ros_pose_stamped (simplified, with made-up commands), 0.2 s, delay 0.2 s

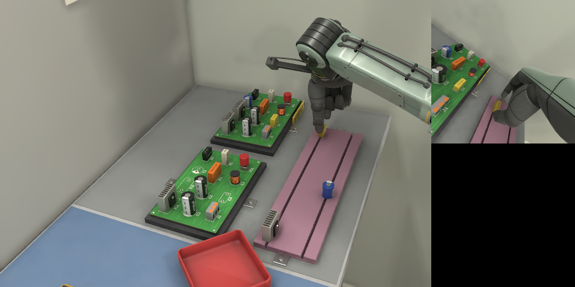R 467 -239 52, 0 0 -100, 2 -100 0, 23, tips 19 27 149, 20 86 150, 8 52 90, -14 48 80. Base. Camera 217 639 603, 43 -71 -56, -87 -48 -7
pose: {position: {x: 0.4668, y: -0.2389, z: 0.0521}, orientation: {x: -1.000, y: -0.011, z: 0.002, w: 0.000}}
gripper: {position: 0.0227}
thumb: {thumb_x: 0.0193, thumb_y: 0.0274, thumb_z: 0.1486}
index: {index_x: 0.0197, index_y: 0.0860, index_z: 0.1500}
middle: {middle_x: 0.0080, middle_y: 0.0524, middle_z: 0.0899}
ring: {ring_x: -0.0136, ring_y: 0.0484, ring_z: 0.0798}
base: {forward: 0.0000, left: 0.0000, turn_left: 0.000}

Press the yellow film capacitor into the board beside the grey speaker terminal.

pose: {position: {x: 0.4668, y: -0.2389, z: 0.0364}, orientation: {x: -1.000, y: -0.011, z: 0.001, w: 0.000}}
gripper: {position: 0.0226}
thumb: {thumb_x: 0.0195, thumb_y: 0.0267, thumb_z: 0.1486}
index: {index_x: 0.0195, index_y: 0.0862, index_z: 0.1500}
middle: {middle_x: 0.0079, middle_y: 0.0523, middle_z: 0.0891}
ring: {ring_x: -0.0136, ring_y: 0.0485, ring_z: 0.0791}
